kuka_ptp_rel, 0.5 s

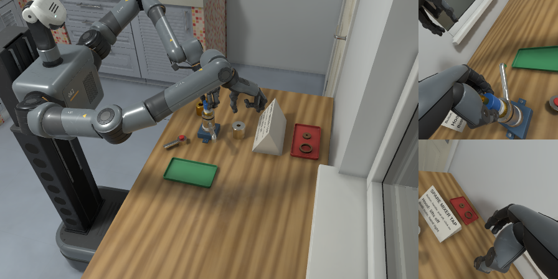R joints 92 30 -54 47 -111 73 -165, 724 16 292, 2 -3 -100, 94 34 1, 60, tips 17 8 123, 27 85 124, 6 85 125, -13 40 67. L joints 107 87 -110 127 87 -33 23, 549 170 164, 0 0 -100, -77 64 0, 27, tips 17 -23 123, 25 -67 125, 6 -67 125, -14 -42 56. Torso joints 591. Base. Camera 840 -940 1077, -18 69 -70, 98 22 -4

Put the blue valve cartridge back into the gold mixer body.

R: PTP_REL {A1 0.02, A2 -0.08, A3 0.00, A4 -0.17, A5 0.00, A6 -0.03, A7 -0.08}
R: GRIP(60.0)
L: PTP_REL {A1 -1.03, A2 -0.48, A3 -0.36, A4 -0.17, A5 -1.62, A6 0.93, A7 0.84}
L: GRIP(12.4)
L: SET_thumb({thumb_x -0.5, thumb_y 2.4, thumb_z 1.0})
L: SET_index({index_x 0.0, index_y -1.4, index_z 0.4})
